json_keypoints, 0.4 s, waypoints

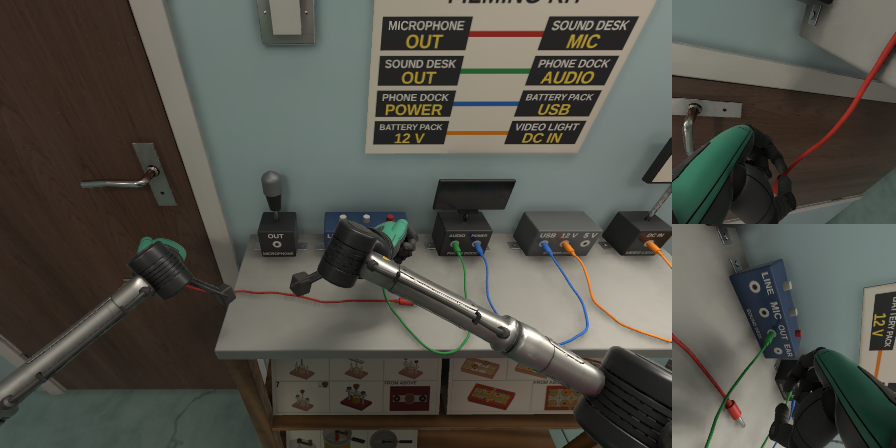R 515 -121 81, 7 -63 -78, 100 3 7, 6, tips 17 31 106, 18 62 108, 7 43 74, -10 40 66, -21 39 59. L 534 348 26, 4 63 -77, -100 -1 -7, 0, tips 17 -36 106, 19 -53 108, 6 -44 67, -10 -42 59, -22 -41 53. Base. Head 0 34. Camera 128 -1 497, 78 0 -63, 0 -100 0
{"right": {"points": [506.9, -45.4, 174.3, 502.2, -120.9, 80.2, 528.2, -120.2, 82.0], "thumb": [17.3, 31.5, 106.3], "index": [18.0, 62.2, 107.6], "middle": [6.6, 43.0, 74.0], "ring": [-9.6, 40.0, 65.8], "little": [-21.0, 38.8, 59.5]}, "left": {"points": [529.1, 271.8, 118.9, 524.2, 347.7, 25.5, 544.1, 348.0, 26.8], "thumb": [17.0, -36.0, 106.4], "index": [18.8, -53.3, 108.3], "middle": [6.4, -43.8, 66.7], "ring": [-9.7, -42.1, 58.8], "little": [-21.7, -40.7, 53.5]}, "base": [0.0, 0.0, 0.000], "head": [0.001, 0.593]}

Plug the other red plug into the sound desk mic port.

{"right": {"points": [506.3, -44.9, 174.8, 501.5, -120.4, 80.7, 527.8, -119.7, 82.5], "thumb": [17.1, 31.4, 106.3], "index": [17.4, 62.3, 107.3], "middle": [6.6, 43.4, 73.6], "ring": [-9.7, 40.1, 65.4], "little": [-20.7, 38.7, 59.5]}, "left": {"points": [528.5, 272.3, 119.1, 523.5, 348.1, 25.7, 543.7, 348.4, 27.1], "thumb": [17.4, -39.9, 104.5], "index": [19.9, -50.3, 107.0], "middle": [6.3, -44.1, 66.2], "ring": [-9.8, -42.2, 58.8], "little": [-21.4, -40.6, 53.6]}, "base": [0.4, 79.8, 0.003], "head": [0.001, 0.591]}
